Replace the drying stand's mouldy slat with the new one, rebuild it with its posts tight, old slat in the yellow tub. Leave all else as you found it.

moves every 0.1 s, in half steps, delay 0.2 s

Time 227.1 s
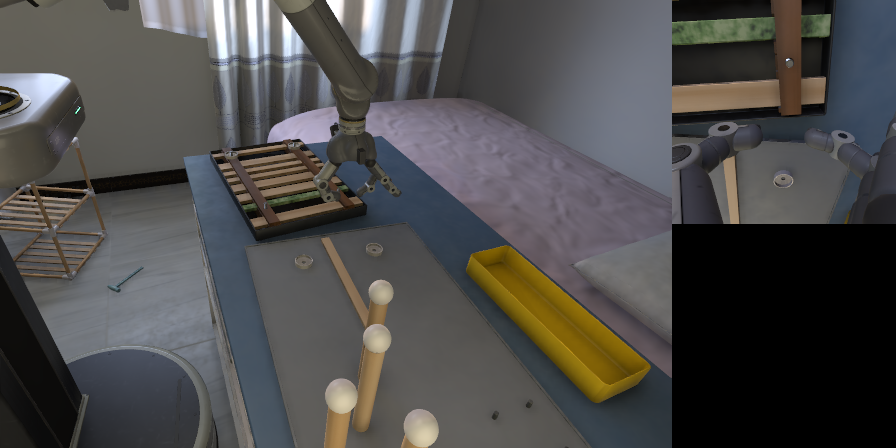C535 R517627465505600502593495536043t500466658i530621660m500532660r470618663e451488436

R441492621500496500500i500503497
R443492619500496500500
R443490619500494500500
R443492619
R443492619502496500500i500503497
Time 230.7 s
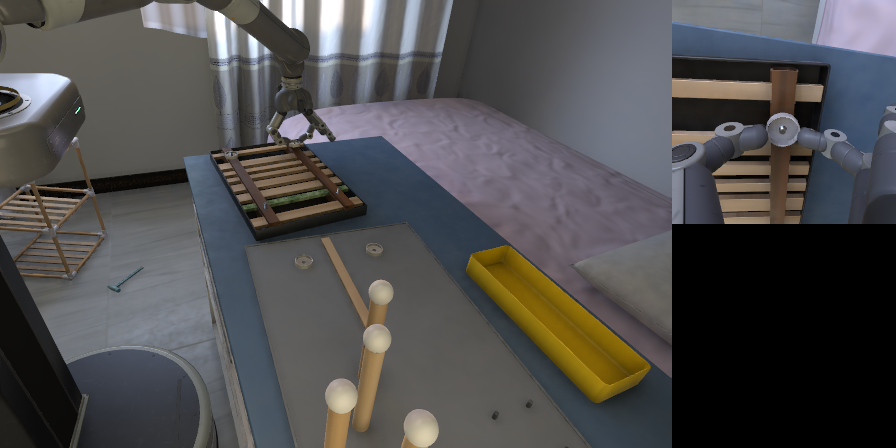C535 R478631549505600502589495546030t500471658i530614666m500524660r470616664e424516475

R500496498r500496502
R500490500
R500480500
R500470498
R504454492
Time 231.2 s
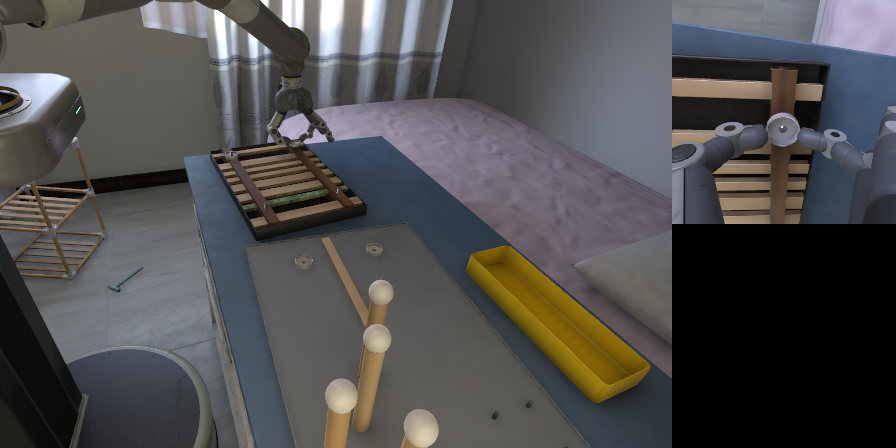C535 R478630548505600502589495546030t500471658i530614666m500524660r470610667e424516475

R508448482
R517458464500502500500
R525478445
R536494425500502502500
R544504409500504502500
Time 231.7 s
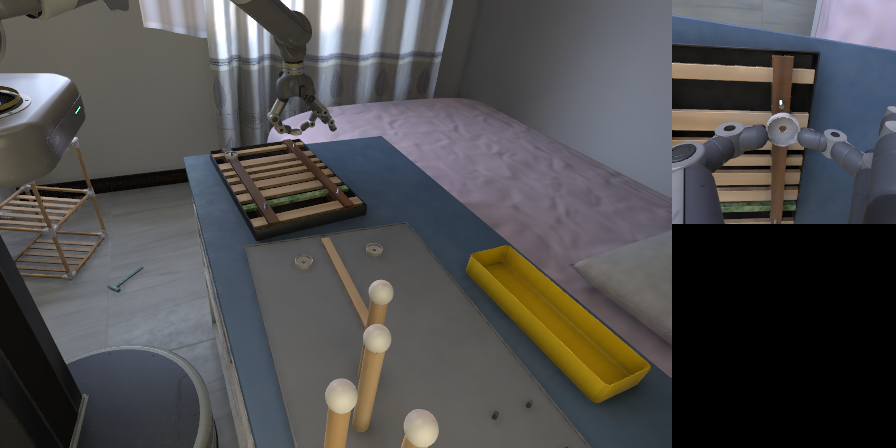C535 R480619544505600502589494545030t500471658i530614666m500524660r470610667e424504472

R546508401500506500500
R548508397
R548508397498504500500
R548508397498504500500
R548508397500504500500
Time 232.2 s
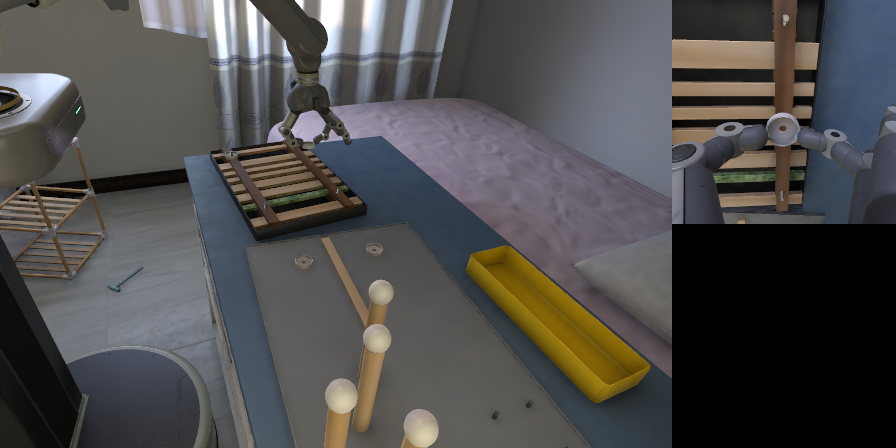C535 R491620520505600503590494542030t500471658i530614666m500524660r470610667e431492462

R548508395500504500500
R548508397500504500500
R548508397500506502500
R548508397
R548508397498504500500
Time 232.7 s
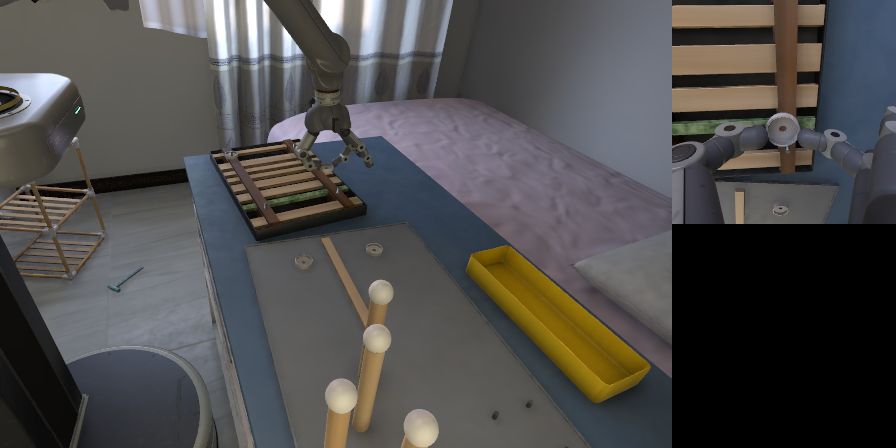C535 R505622491505600502592494539030t500471658i530614666m500524660r470610667e441486448

R548508397498504500500
R546508399498504500500
R544508403500504500500
R542508411500504500500
R534514429500504498500
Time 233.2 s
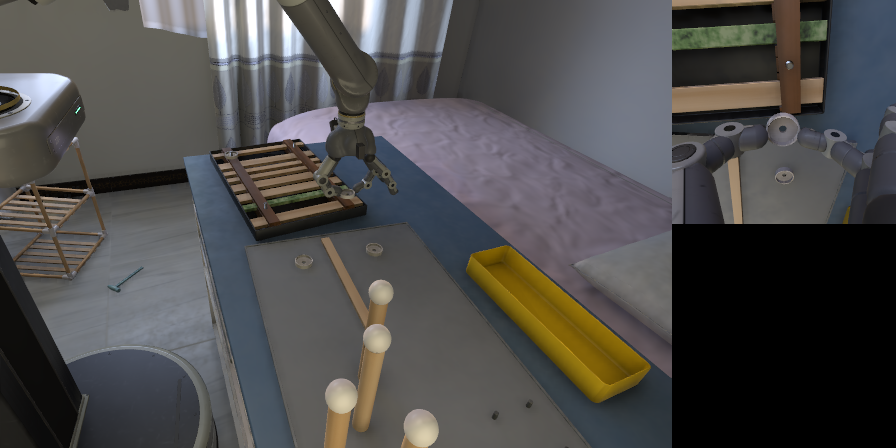C535 R518625463504600501593495535030t500471658i530614666m500524660r470610667e451486434

R525524449
R515540470
R506550486
R502548496
R500536500
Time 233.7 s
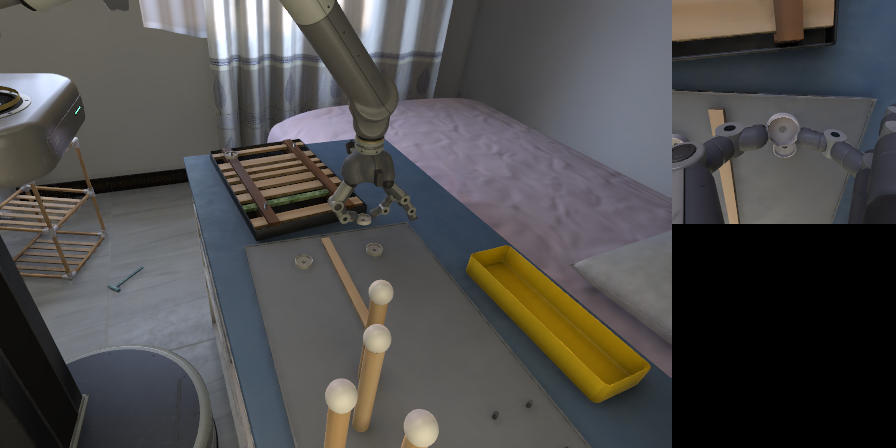C535 R526631445505600502594495533030t500471658i530614666m500524660r470610667e457490424

R500526500
R500518500
hold
R500500500
hold
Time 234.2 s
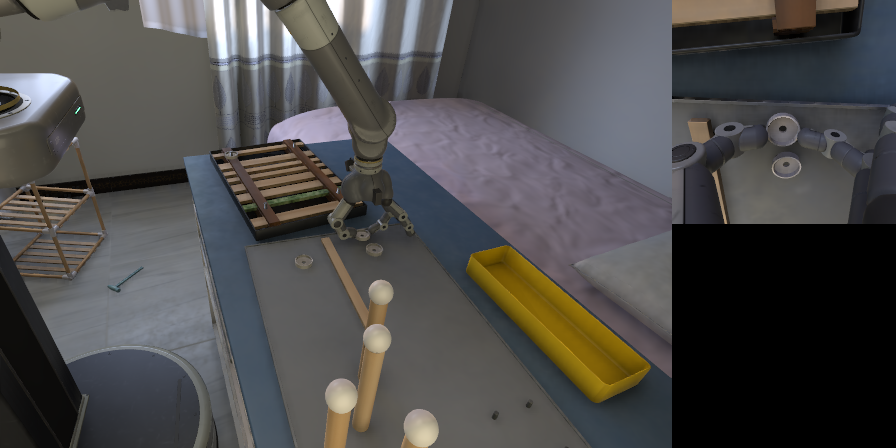C535 R527640445505600502594495533030t500471658i530614666m500524660r470610667e460497425

hold
R500500500i500502499
Rt500501500i500501500m500499500
Rt500499500m500501500
Rt500497500m500502500
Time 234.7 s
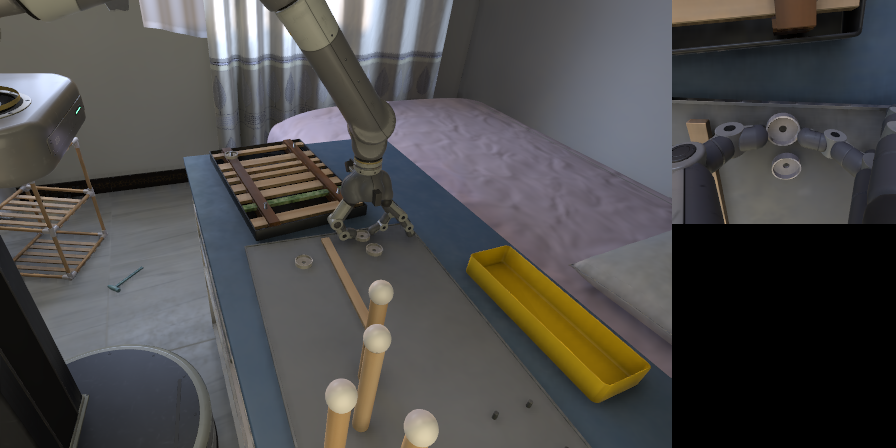C535 R527640445505600502594495533030t500471658i530615665m500524660r470610667e460497425

Rt500496500i500499501m500504500
Rt500495500i500504497m500507500r500506496
Ri500507494r500509494
Rr500509493
Ri500506495r500508494
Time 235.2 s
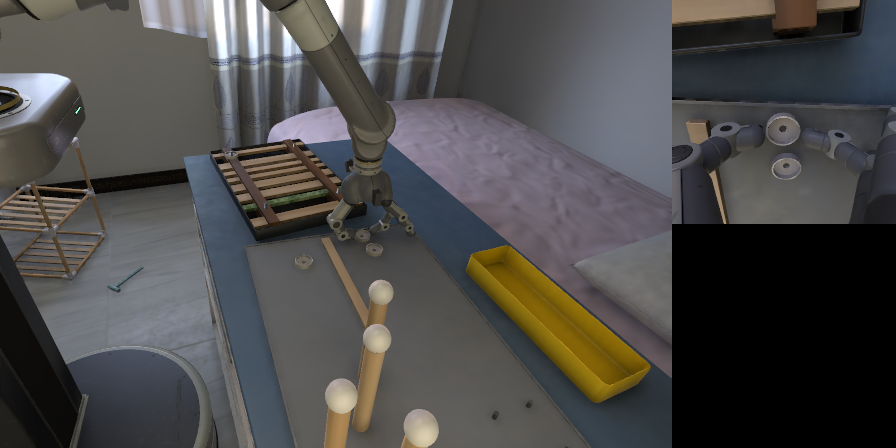C535 R527640445505600502594495533039t500467658i530616664m500530660r470613665e460497425

R500488500i500505496r500506495
R498474502r500504497
R488456510
R471446523500498502500i500501499r500501499
R447454547
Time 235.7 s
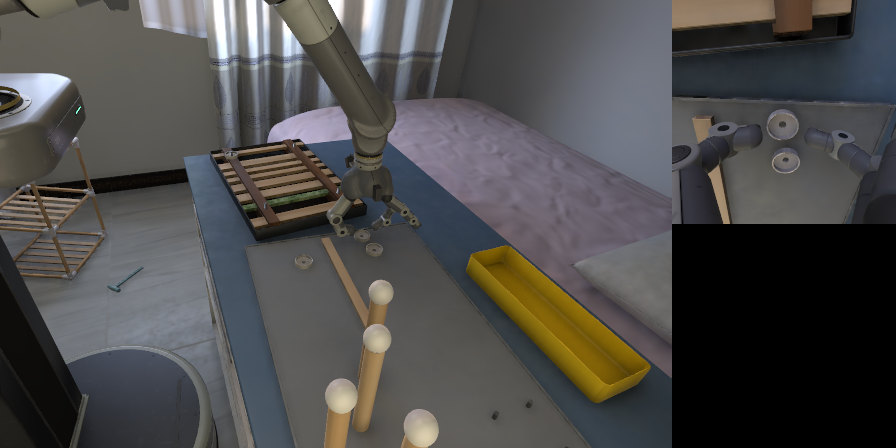C535 R526637445505600502594494533043t500465658i530624658m500532660r470624657e459495425

R423474566500496500500
R410488578
R404490584498496502500i500502498
R402492584498496502500
R402492584500496500500
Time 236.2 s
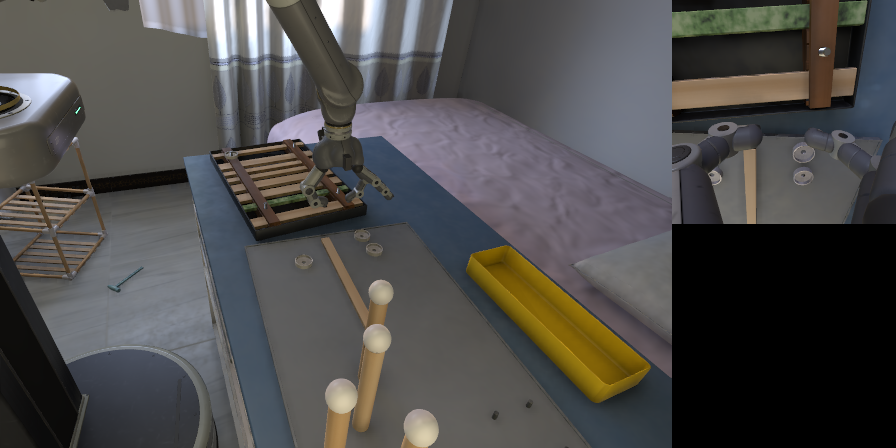C535 R508628461505600502593494535043t500465658i530623658m500532660r470624657e449482433

R402490584500496500500
R402490584500494502500e437482555
R402492584500494502500
R404492584500496500500
R404490584500496500500
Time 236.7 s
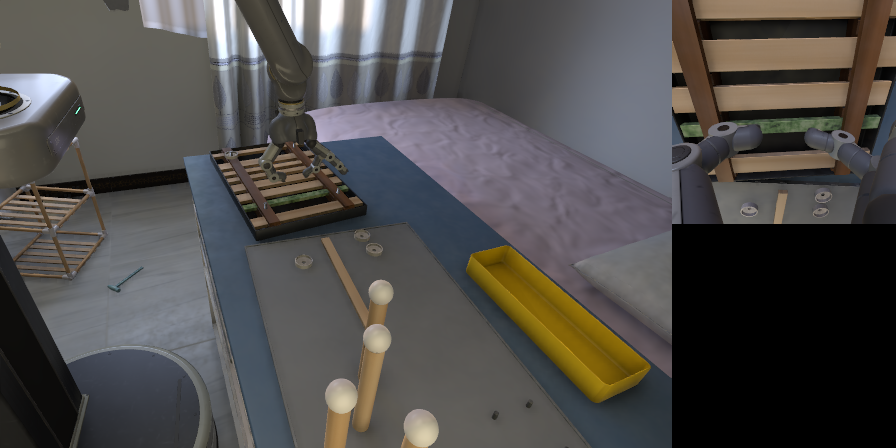C535 R483626482505600502592495539043t500465658i530623659m500532660r470624657e433476448

R402490584500496502500
R402492584500496502500
R404492584500494500500
R404492582
R408494578500496500500
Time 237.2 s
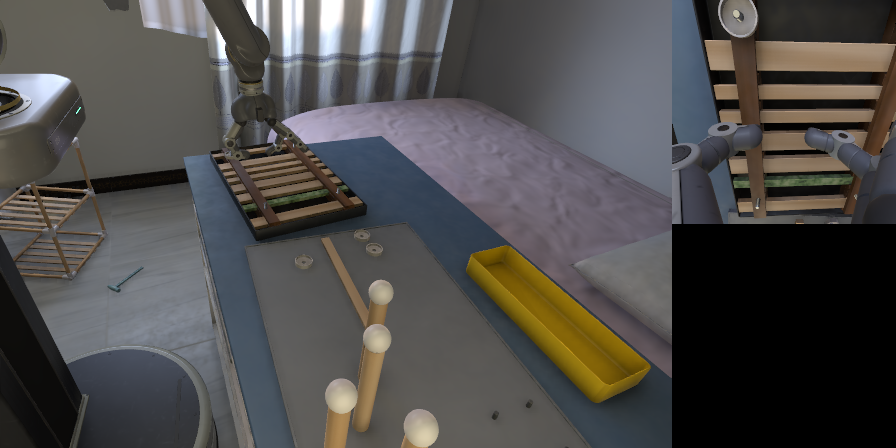C535 R453623508505600502590495543043t500465658i530623659m500532660r470624657e415474461

R429510562
R449530543
R473538523502498502500
R490534510
R500520500
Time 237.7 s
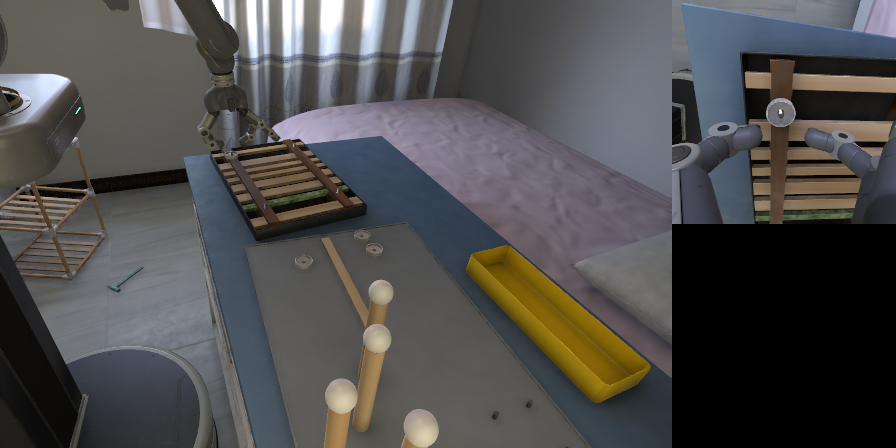C535 R433626525505600501589495546043t500465658i530623659m500532660r470624657e400478471

R502508498
hold
hold
R500510500t500504500i500502498m500497500
R500518500t500506500m500495500
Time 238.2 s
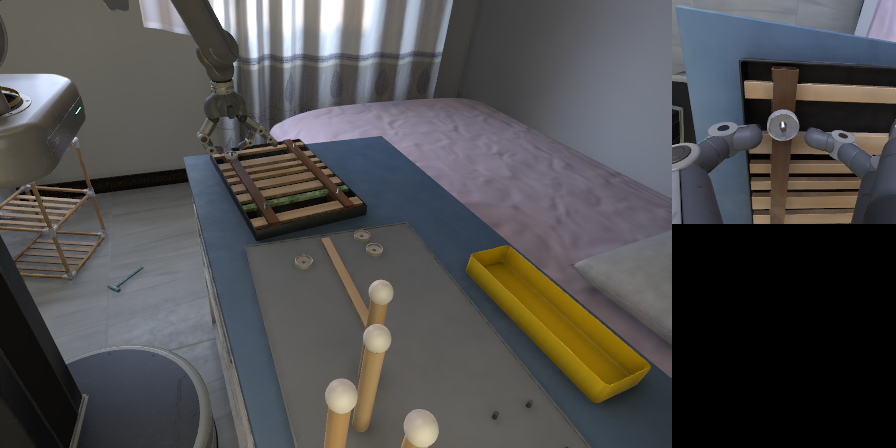C535 R433630525504600502589495546043t500465658i530623659m500532660r470624657e401482473

R500514500t500506500m500495500
Rm500495500
Rt500503500m500495500
Rt500503500m500495500
Rt500498500m500499500
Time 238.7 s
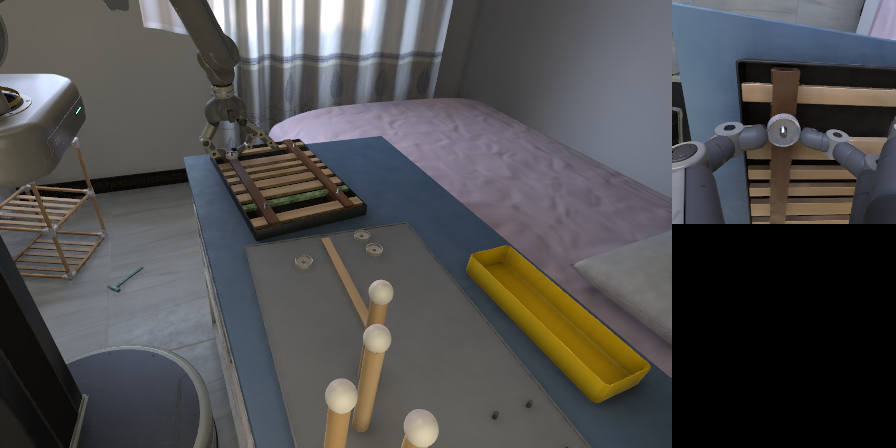C535 R433633525504600502589495546031t500471658i530622660m500526660r470624657e402483474

Rt500500499i500501499m500497498r500498502
Ri500499501r500495504
Rt500502499i500497502m500496499r500494505
R500498500i500497502m500497499r500493505
R500496500i500498502r500494504
R500492500i500494504r500495504
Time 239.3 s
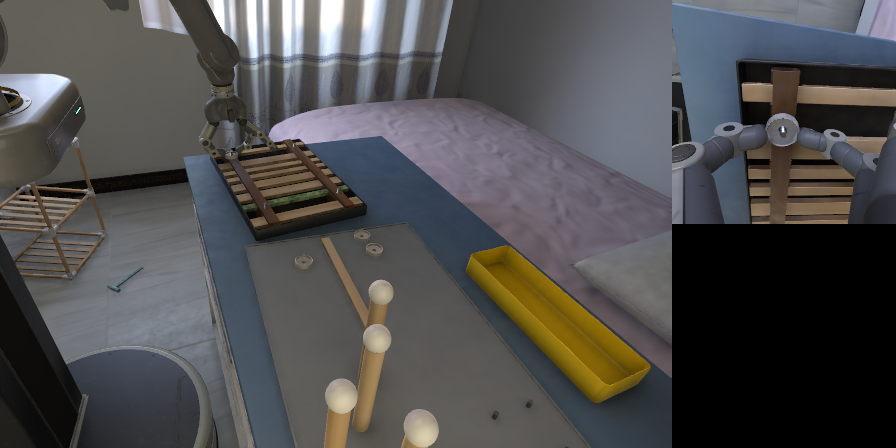C535 R433633525504600502589495546030t500471658i530620661m500524660r470620660e402483474

R500490500
R500492500i500496503r500497503
Ri500497502r500496503
hold
hold
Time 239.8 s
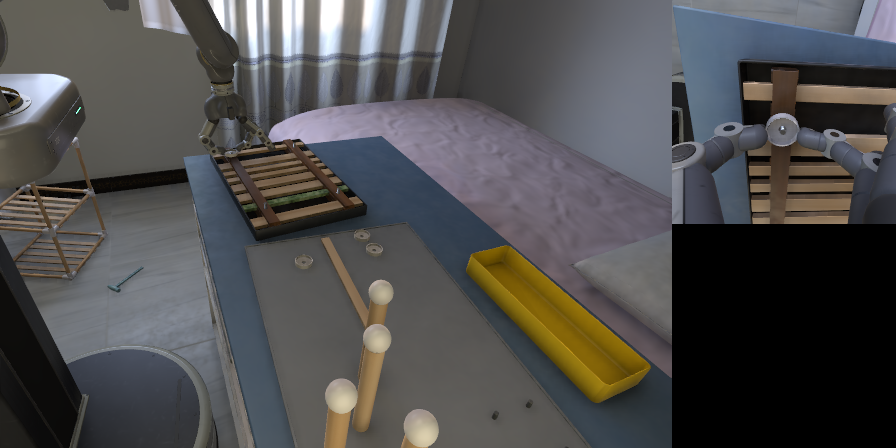C535 R433631526504600502589495546030t500471658i530613666m500524660r470614666e401482473

R500496498
R500490498
R500480500
R500470498
R504456492
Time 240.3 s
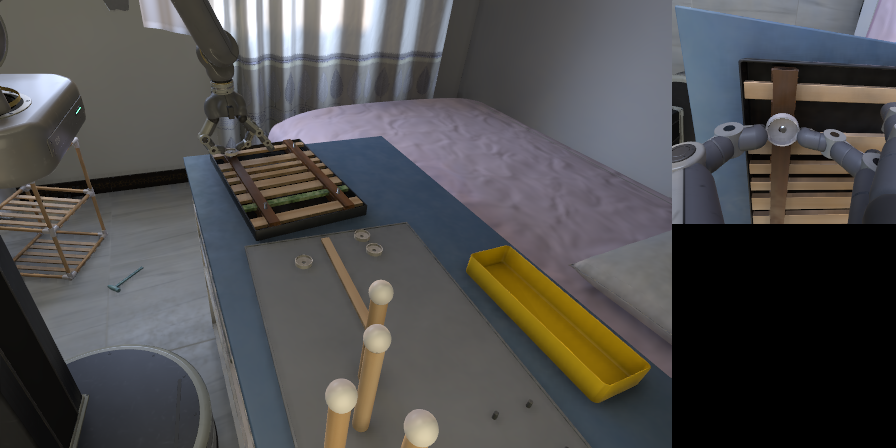C535 R433630525504600502589495546030t500471658i530610668m500524660r470611668e401481473

R510448480
R523458462500502500500
R533478443498504500500
R544496423498504500500
R552506409500504500500
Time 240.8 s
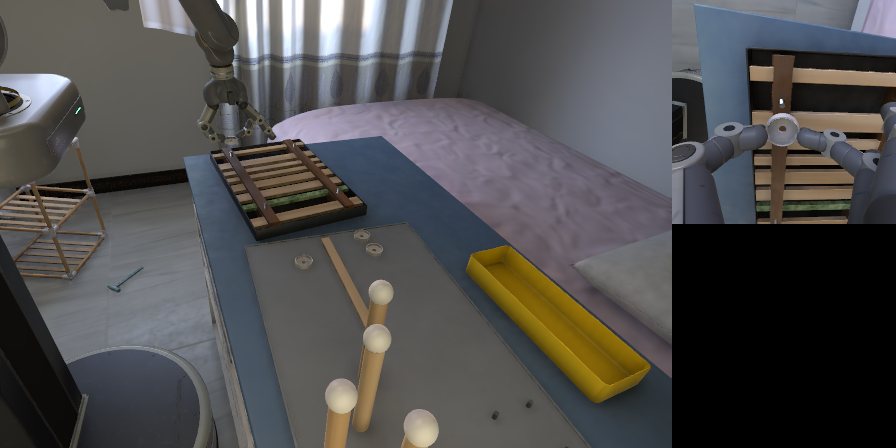C535 R435619521504600503589495546030t500471658i530610668m500524660r470611668e401473467

R558510401500504500500
R558510397500504500500
R558508397498504500500
R556508397498506500500
R558510397500506500500
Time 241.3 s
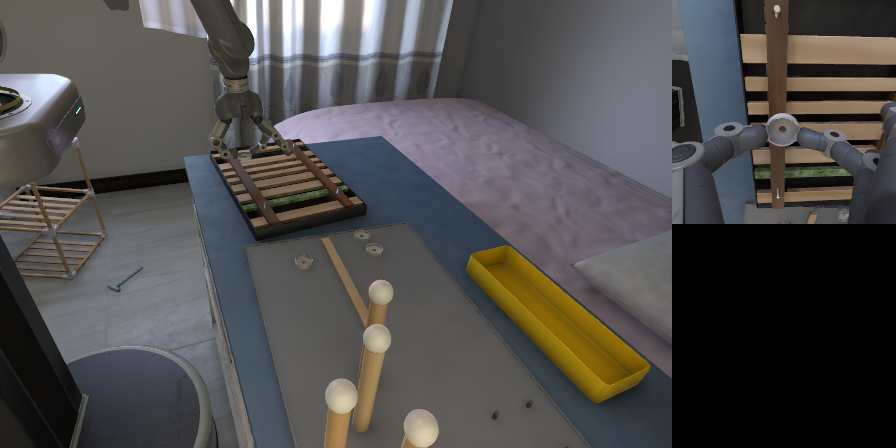C535 R448620499505600502590495542030t500471658i530610668m500524660r470611668e412467456

R558510397500504500500
R558508395498504500500
R558508397498506500500
R558510397500506500500
R558510397500504500500
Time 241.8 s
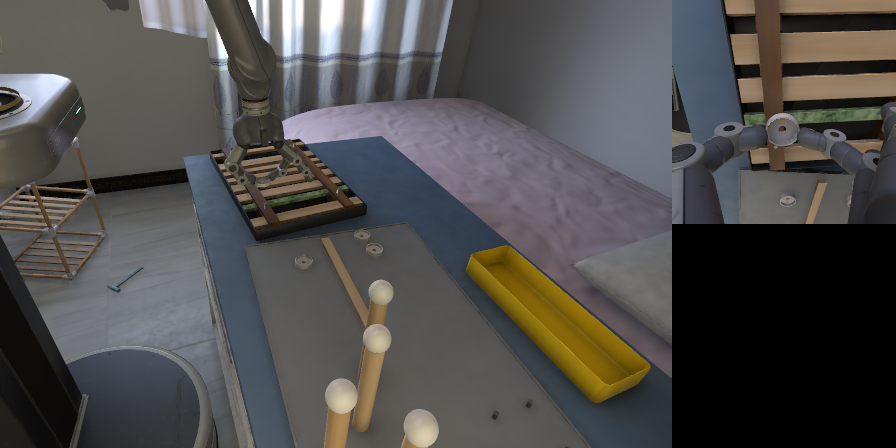C535 R466623468505600502592495538030t500471658i530610668m500524660r470611668e427465442

R556510399500504500500
R552508407500504500500
R544512423500504500500
R533520443
R521538464
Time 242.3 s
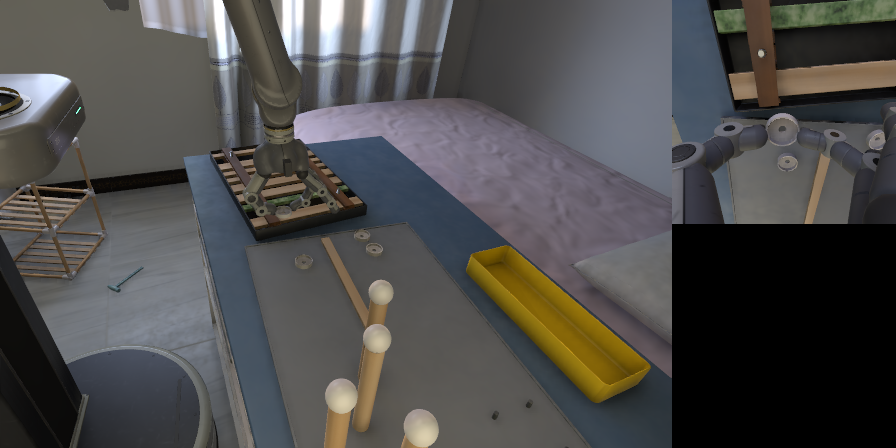C535 R482625440505600502594495534030t500471658i530610668m500524660r470611668e441466424

R508552482
R504550494
R500540500
R500526500
R500518500
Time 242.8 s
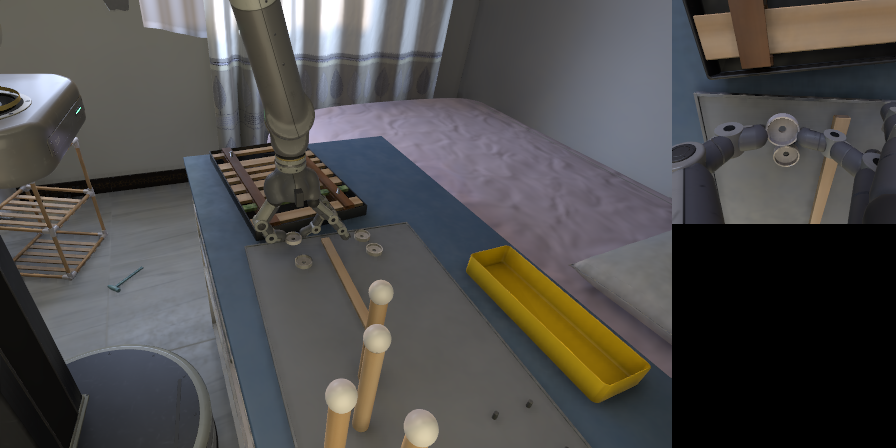C535 R487636431504600502594496533030t500471658i530610668m500524660r470611668e450475419

hold
hold
hold
hold
R500500500m500498499
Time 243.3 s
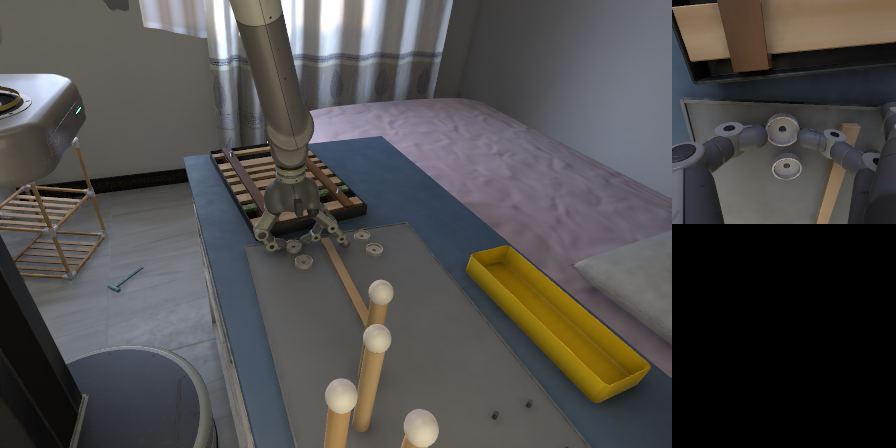C535 R487640431505600502594495533030t500471658i530610668m500524660r470611668e452478420

Rt500501500m500499500
Rt500499500m500501500
Rt500497500m500502500
Rt500496500m500504500
Rt500495500i500506496m500507500r500506496
Ri500510493m500506500r500510493
Rt500498500i500511492r500511492
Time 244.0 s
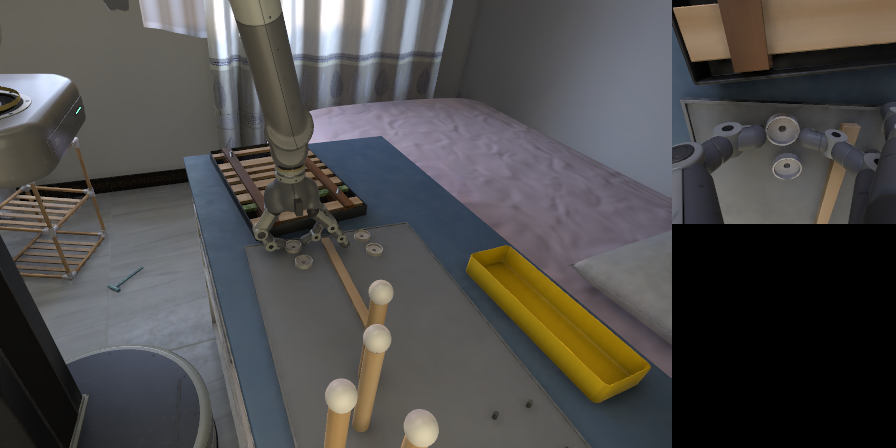C535 R487640431505600502594495533034t500469658i530610668m500526660r470610668e452478420

Rt500498500i500509492m500498500r500509493
R500490500t500502500i500505495m500495500
R500474502t500503500m500499500
R492456514t500505500i500502498m500498499r500499500
R479444534500498500500t500505500i500505496m500498500r500502498
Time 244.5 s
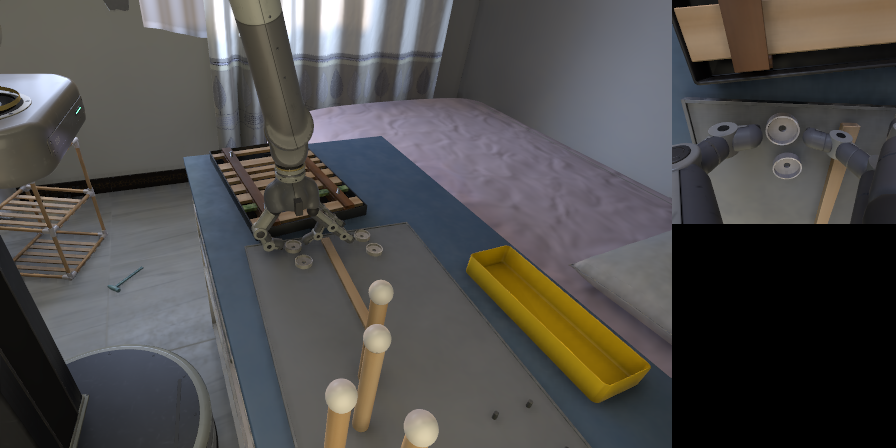C535 R487640431505600502594495533041t500465658i530622659m500530660r470623659e451477420

R461452565500496500500t500501500i500504496m500497499r500502498
R446472593500494500500i500505495m500499500r500505496
R436486609498492502500t500500499i500503497m500499500
R433488615498492500500t500500501i500505496
R431488616500492500500t500501500m500498500r500501499
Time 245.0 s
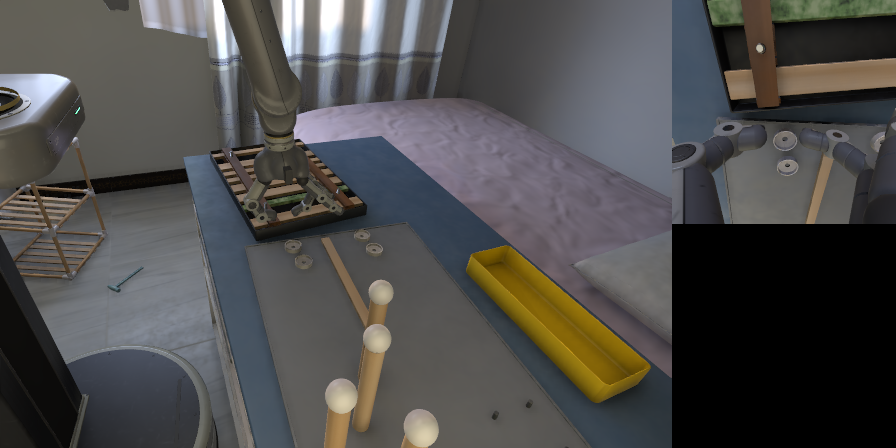C535 R479628445505600502593494536033t500470658i530620661m500526660r470621660e440468428

R429488616500492500500m500500501
R433488613500492500500t500502500
R436490609500492500500m500501500
R446506591502494500500i500502498
R460526567502496500500
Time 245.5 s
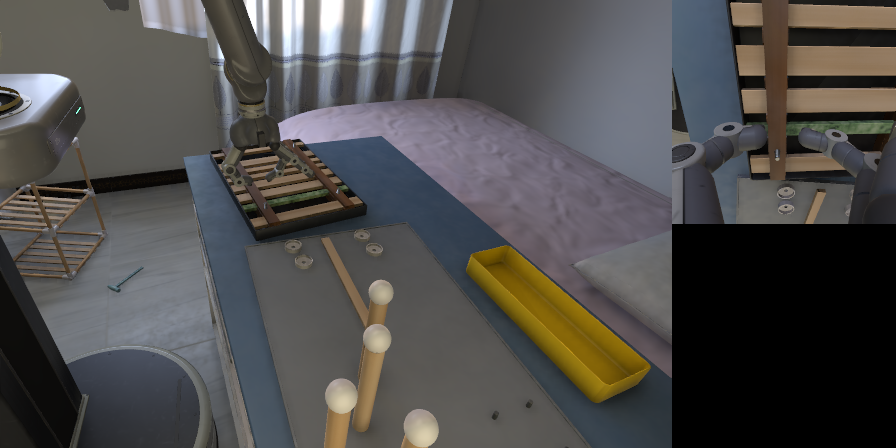C535 R460625476505600502590495543032t500470658i530623659m500526660r470624657e423467448

R479536540
R492536516i500503497
R498524502
hold
hold
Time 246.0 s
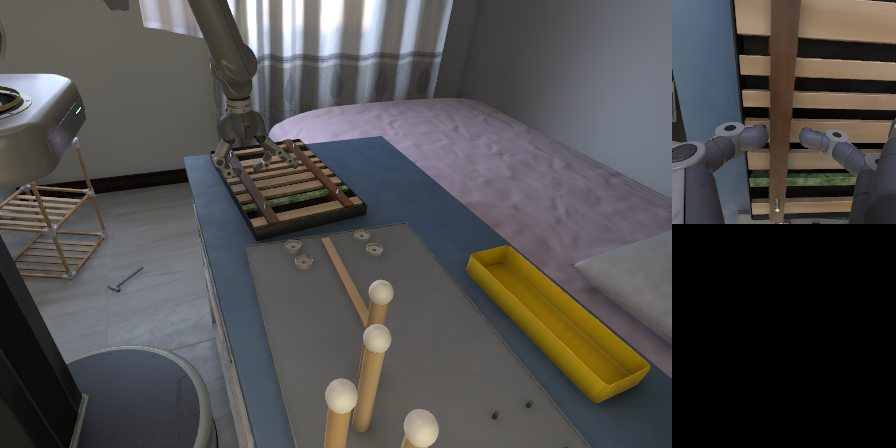C535 R451631493505600502589495545031t500472658i530622659m500526660r470624657e417473459

R500500498
Rt500502500i500502498m500499500
R500508500500498502500t500505500m500495500
R498518500
R498518498t500504500m500495500
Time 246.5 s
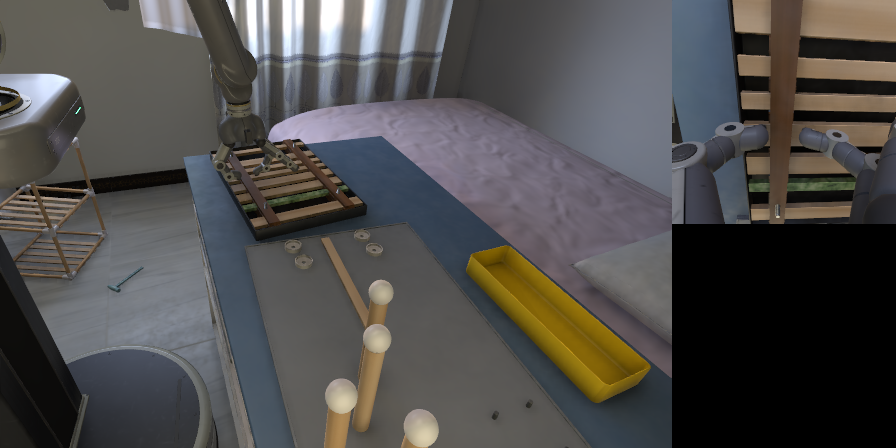C535 R451632492505600502589494545031t500472658i530622659m500526660r470624657e418474459

Rt500503500m500495500
Rt500503500m500495500
Rt500503500m500495500
R502500500t500499499m500499499
Rt500501498i500501499m500497498r500497503
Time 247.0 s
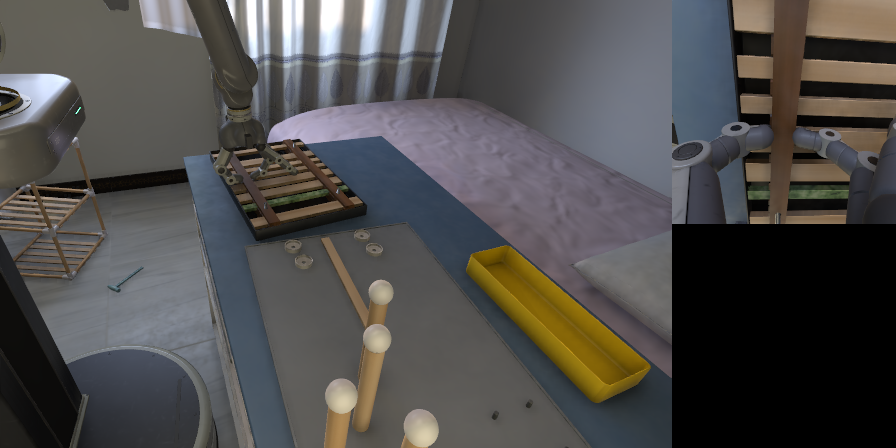C535 R450635492504600502589495546019t500477658i530621660m500519660r470624657e419476460

Ri500498501r500495505
Rt500502499i500497502m500496499r500494505
Ri500498501
hold
Ri500503497r500501499
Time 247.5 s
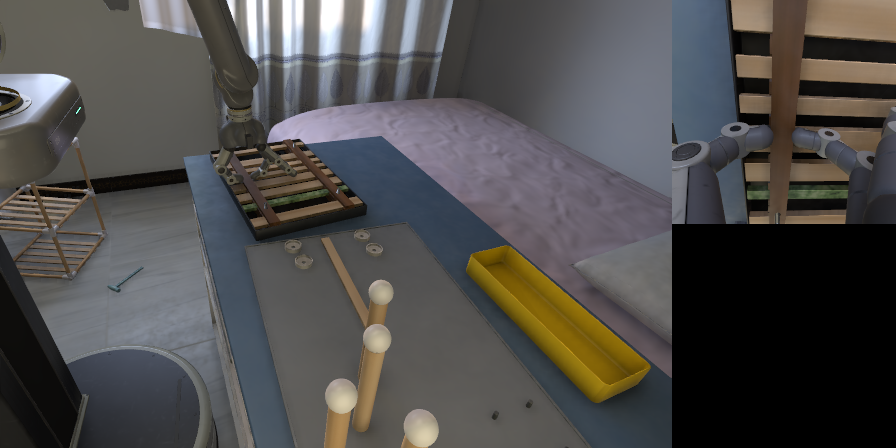C535 R451635492504600502589495546018t500477658i530616664m500518660r470619662e419476460

R500498500
R500494500
R500490500
R500484500
R500482500
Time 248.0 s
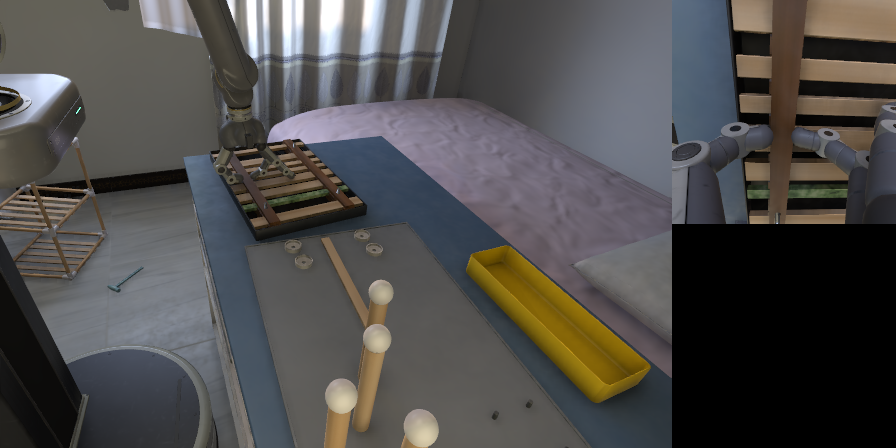C535 R451634492504600502589495546018t500477658i530611668m500518661r470613667e419476460

R500480500
R500480500
R500480500
R498486498
hold
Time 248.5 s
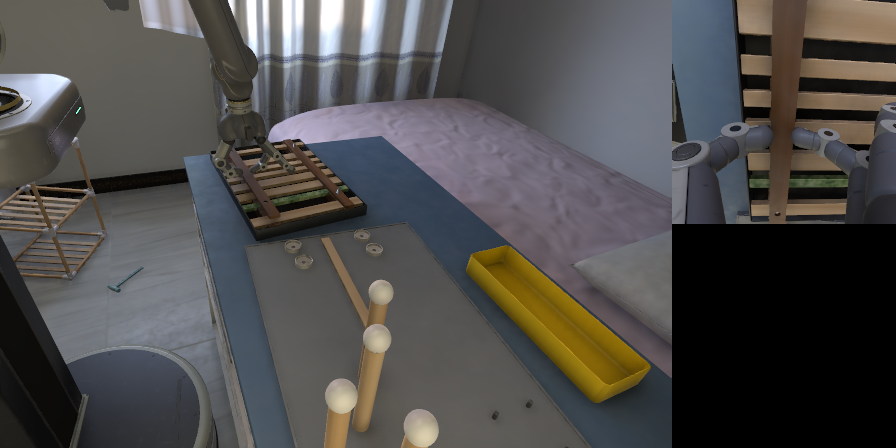C535 R451630492504600503589495546018t500477658i530611668m500518661r470613667e417472458

hold
R500490500
R502480498
R504468490
R506462478
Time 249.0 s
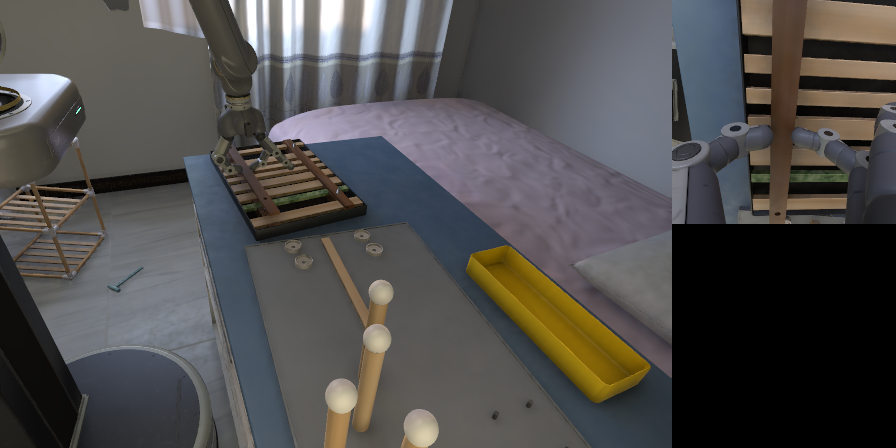C535 R450627492504600502589495546018t500477658i530611668m500518661r470613667e416470457

R513470458500502500500
R519486436
R526500417498504500500
R532506403
R532510393500504500500
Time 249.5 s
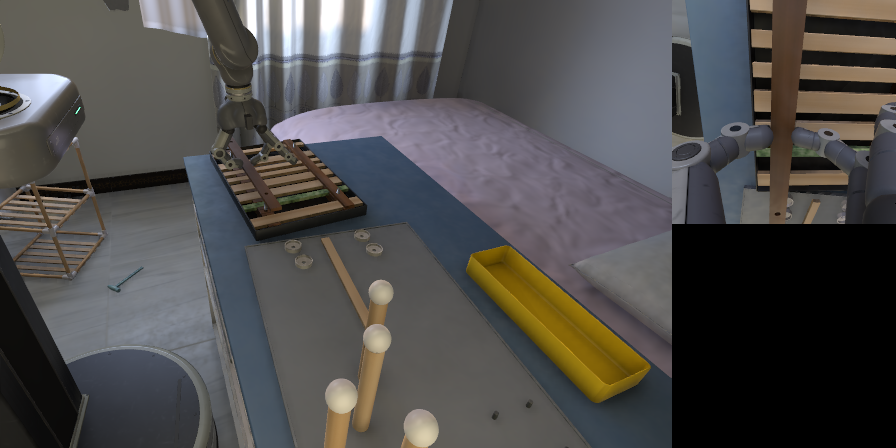C535 R453620485505600503589495546018t500477658i530611668m500518661r470613667e417463449

R534510391500504500500
R534510391500504500500
R534510391500504500500
R534510391500506500500
R534508389
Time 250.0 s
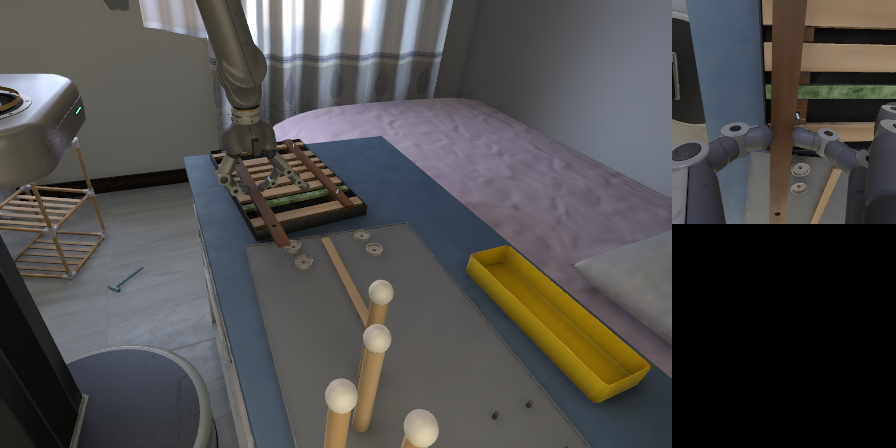C535 R462622457505600502590495543018t500477658i530611668m500518661r470613667e429461434

R532508391498504500500
R532510391498504500500
R534510391500504500500
R536510391500504500500
R534510391500506500500
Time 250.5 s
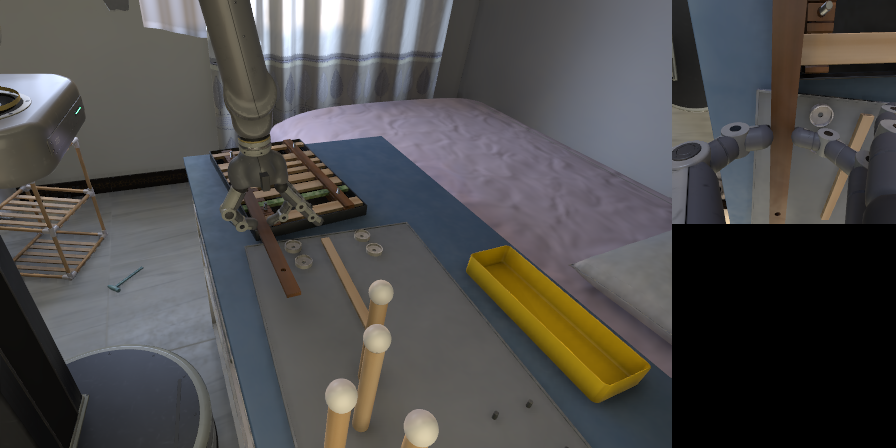C535 R471625427505600502592495539018t500477658i530611668m500518661r470613667e440462414

R532510391
R532508395498504500500
R530508401498504500500
R526510417500504500500
R519512434
